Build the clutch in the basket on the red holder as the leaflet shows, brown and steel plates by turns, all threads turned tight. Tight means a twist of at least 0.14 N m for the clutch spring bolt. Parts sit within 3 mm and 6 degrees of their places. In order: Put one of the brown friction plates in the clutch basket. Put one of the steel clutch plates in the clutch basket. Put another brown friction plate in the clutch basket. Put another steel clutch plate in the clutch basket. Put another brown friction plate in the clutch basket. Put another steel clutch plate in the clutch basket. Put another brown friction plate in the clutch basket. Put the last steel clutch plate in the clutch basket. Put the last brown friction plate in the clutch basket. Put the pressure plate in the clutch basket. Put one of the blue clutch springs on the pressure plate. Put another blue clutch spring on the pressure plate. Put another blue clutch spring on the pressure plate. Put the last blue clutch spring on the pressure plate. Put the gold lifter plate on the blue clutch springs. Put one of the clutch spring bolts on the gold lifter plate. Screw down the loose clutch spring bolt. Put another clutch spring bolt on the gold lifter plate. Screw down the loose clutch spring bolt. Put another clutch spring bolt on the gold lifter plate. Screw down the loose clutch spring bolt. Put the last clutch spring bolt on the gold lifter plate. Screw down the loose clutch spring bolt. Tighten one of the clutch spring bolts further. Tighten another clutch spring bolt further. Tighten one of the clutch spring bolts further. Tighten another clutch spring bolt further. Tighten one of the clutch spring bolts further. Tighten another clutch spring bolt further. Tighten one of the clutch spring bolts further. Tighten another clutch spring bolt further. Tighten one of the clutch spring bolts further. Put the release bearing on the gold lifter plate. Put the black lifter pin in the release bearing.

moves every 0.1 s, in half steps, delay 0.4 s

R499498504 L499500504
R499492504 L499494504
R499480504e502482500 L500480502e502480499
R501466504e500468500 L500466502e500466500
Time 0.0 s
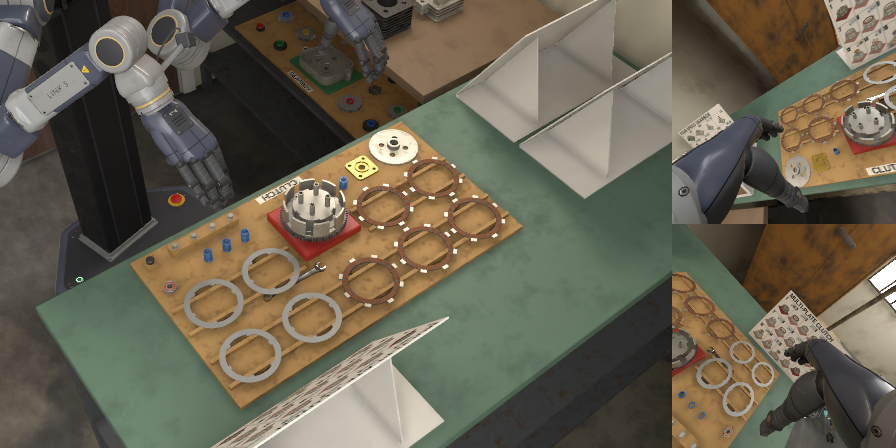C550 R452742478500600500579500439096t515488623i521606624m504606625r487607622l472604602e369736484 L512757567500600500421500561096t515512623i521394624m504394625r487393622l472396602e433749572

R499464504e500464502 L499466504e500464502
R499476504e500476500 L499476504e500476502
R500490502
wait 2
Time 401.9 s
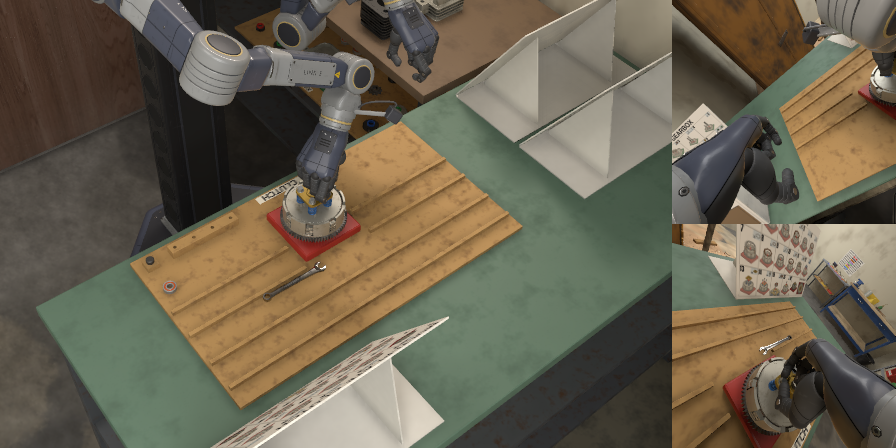C550 R503799521498600497458496409000t516535606i519556608m507544567r490542559l478540554e457715512 L543775582500600500439500579024t516480606i516426608m506456574r490460566l478461559e488782630

R502502500500532500500
R502502500500534498500t506519489i504482487m500500499e513512513
R500502500500534498500
R500502500500532500500t506520488i504481486m500500499r500500499
R500502500500532500500
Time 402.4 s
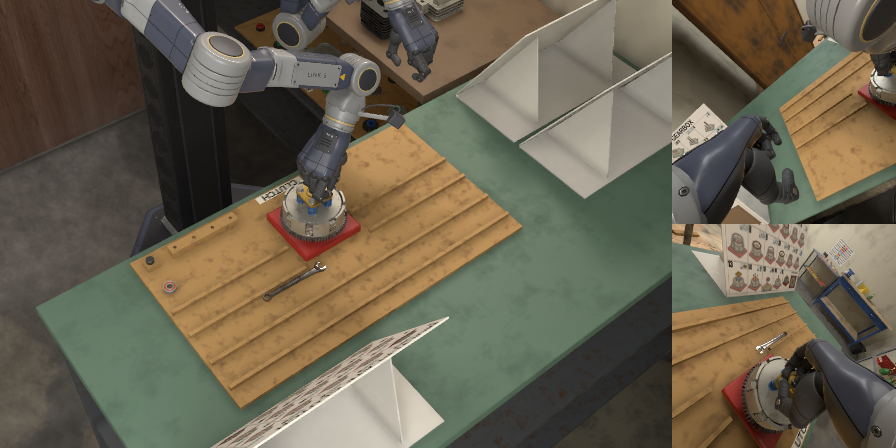C550 R503799521498600497449496414000t516535606i519556608m507544566r490542559l479541553e458717513 L543775582500600499439500579024t516480606i516426608m506456574r490460566l478461559e488782630

R500504500500530500500t507521488i505480485l500501499
R500504500500520500500
Rt508522486i505479483m500500499r500501499
hold
hold
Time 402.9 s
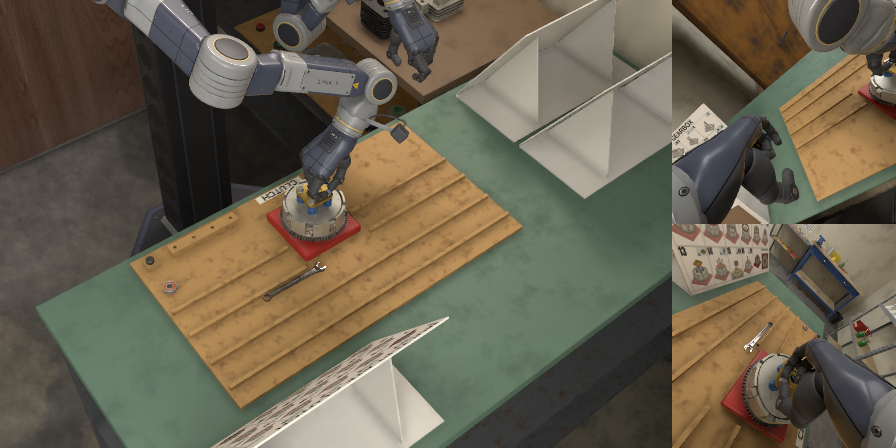C550 R503799521497600498424496435000t515535606i519556609m507545564r490542557l478541552e460720515 L543775582500600499439500579024t516480606i516426608m506456574r490460566l478461559e488782630

Rt505512494i503488493
R500502500t499500500i500499500m500500501
R500494500t500498500i500502500
R498486501500494498500t500497500i500503500
R485482503500460498500t500495501i499504499e485472478
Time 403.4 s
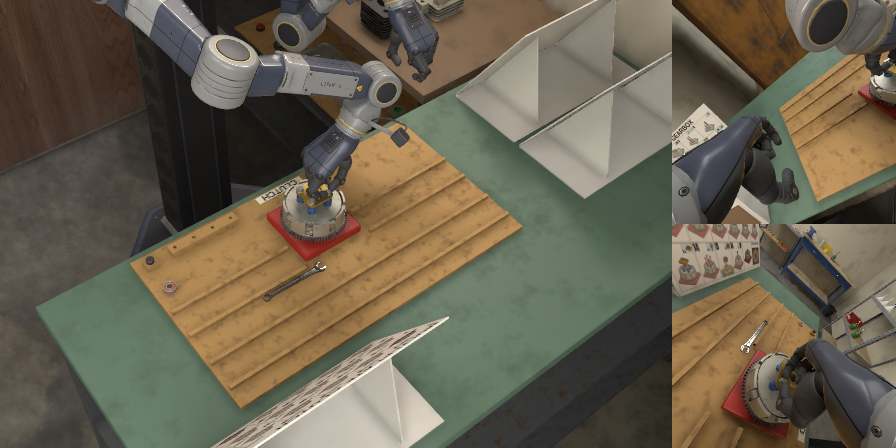C550 R503799521497600497421496439000t514535606i518556609m507545564r490543557l478542552e460721516 L543775582500600499439500579024t516480606i516426608m506456574r490460566l478461559e488782630

R473486502500424500500t501498500i499505499m500499503r500499502l500498502e470456464
R467492502500408500500t503500500m500500506r500498505l500499503e460456460
R468496505500404500500m499499507r500499503l501498505e456456461
R470498505500404500500m499500506r500497504l500500503e452454462
R470500505500404500500m500499503r500498504l500500503e445452464
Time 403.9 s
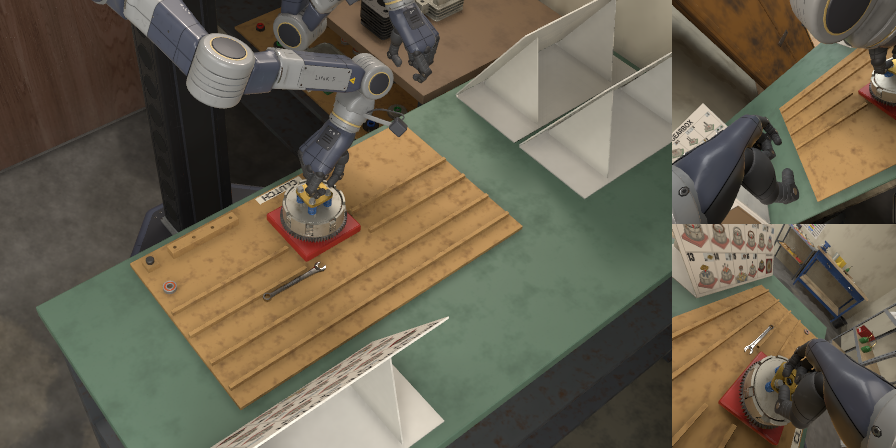C550 R502797521498600497436497424006t514531606i518560608m507545565r490543557l478542552e459718514 L543775582500600500439500579024t516480606i516426608m506456574r490460566l478461559e488782630

R470500505500404500500i500499500m500500502l500500502e440446467
R470500505500412500500r500500502e435452470
R480504506500446500500r500500502l501500501e452484478
R493512502e478514489
R500514500r500501501l500499501e491522494
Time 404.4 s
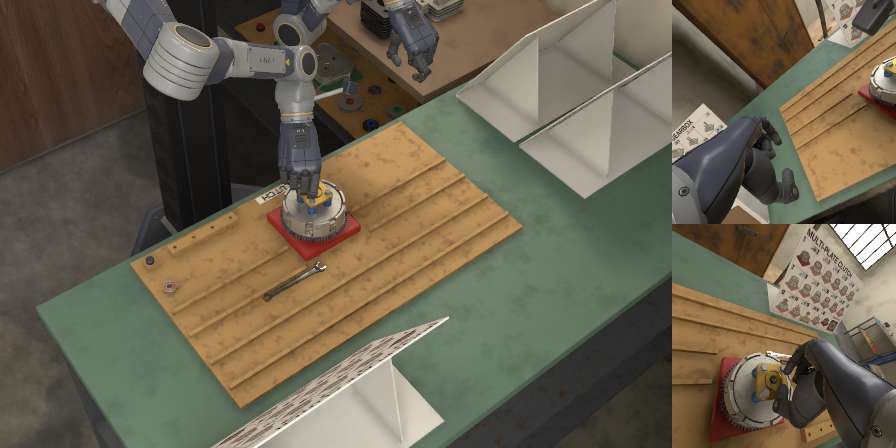C550 R494796522501600496522496403006t517532606i518563608m506543573r490539563l478540557e446705503 L543775582500600499439500579024t516480606i516426608m506456574r490460566l478461559e488782630

R500510500l500499501e489524493
R500506502
R498502501
hold
hold
